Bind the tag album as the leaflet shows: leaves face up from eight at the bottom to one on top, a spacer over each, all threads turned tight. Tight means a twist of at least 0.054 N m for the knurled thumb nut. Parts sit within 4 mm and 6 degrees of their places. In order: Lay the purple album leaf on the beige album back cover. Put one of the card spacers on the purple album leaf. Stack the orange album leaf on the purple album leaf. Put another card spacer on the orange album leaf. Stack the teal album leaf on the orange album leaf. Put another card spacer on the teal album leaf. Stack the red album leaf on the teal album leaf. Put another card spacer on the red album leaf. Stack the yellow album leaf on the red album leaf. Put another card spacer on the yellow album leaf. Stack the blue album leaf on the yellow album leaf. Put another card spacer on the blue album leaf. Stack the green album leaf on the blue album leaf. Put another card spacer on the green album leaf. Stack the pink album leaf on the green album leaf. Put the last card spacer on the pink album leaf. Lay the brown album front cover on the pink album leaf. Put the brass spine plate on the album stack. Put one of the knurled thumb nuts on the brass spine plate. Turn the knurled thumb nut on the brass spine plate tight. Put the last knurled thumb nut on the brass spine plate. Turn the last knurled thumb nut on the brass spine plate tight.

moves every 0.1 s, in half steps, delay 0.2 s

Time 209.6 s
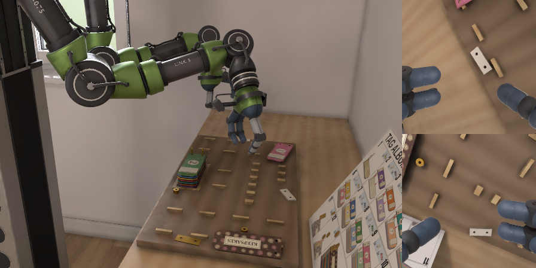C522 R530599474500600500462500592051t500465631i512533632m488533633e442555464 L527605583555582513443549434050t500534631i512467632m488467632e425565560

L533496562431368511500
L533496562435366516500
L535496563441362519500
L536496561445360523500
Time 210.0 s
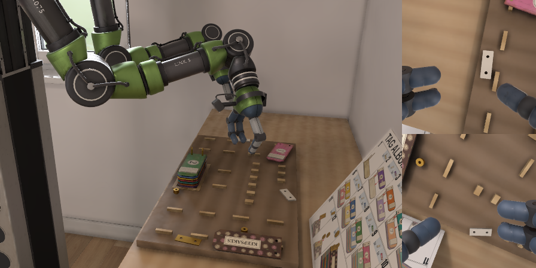C522 R530599474500600500462500592051t500465631i512533632m488533633e442555464 L532605593542590514502515401050t500534631i512467632m488467632e432564564

L536496561452358527500
L535496559460362529500
L533496553466370530500
L526496541478396525500
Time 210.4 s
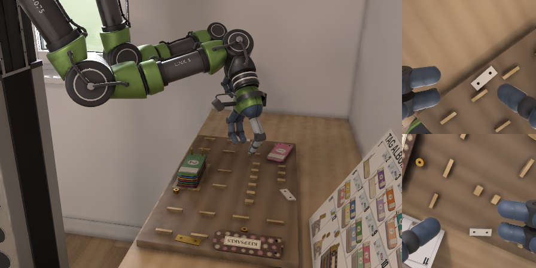C522 R530599474500600500462500592051t500465631i512533632m488533633e442555464 L537605604521597509569492428050t500534631i512467632m488467632e439563569

L519496528486426518500
R496498498 L510496516494456511500
hold
hold
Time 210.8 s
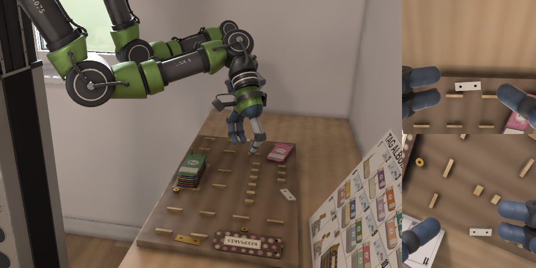C522 R530599474500600500462500592051t500465631i512533632m488533633e441555464 L542605611502600501598498481050t500534631i512467632m488467632e447561573

hold
hold
hold
B500499500
